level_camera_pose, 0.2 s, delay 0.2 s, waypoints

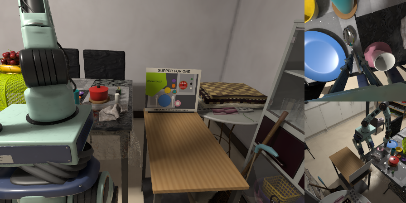R -445 465 818, 1 100 -1, 100 -1 10, 18. Base. Camera 1248, 2 41 91, 100 -6 0
R389616454501600499600499510018 B500500500

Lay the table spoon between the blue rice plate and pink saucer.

R395598455501600499600499510018 B499500500
